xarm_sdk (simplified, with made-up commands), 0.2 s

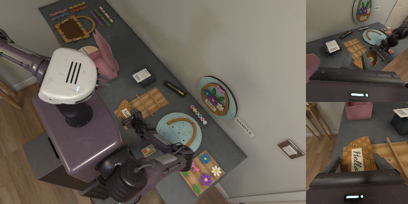R 288 194 892, 0 82 -57, 100 0 0, 107. L 265 340 1108, 69 -51 -51, -59 -81 0, 30. Base. Camera 74 -308 2063, 30 36 -88, 81 -58 4
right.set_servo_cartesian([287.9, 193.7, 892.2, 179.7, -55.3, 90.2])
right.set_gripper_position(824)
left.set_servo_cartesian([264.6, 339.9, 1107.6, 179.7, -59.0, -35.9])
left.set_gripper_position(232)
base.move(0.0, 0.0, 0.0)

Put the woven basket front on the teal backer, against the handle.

right.set_servo_cartesian([300.3, 166.1, 911.5, 179.7, -55.4, 90.2])
right.set_gripper_position(734)
left.set_servo_cartesian([264.6, 339.4, 1107.7, 179.8, -59.0, -36.0])
base.move(-0.1, 0.1, 0.0)
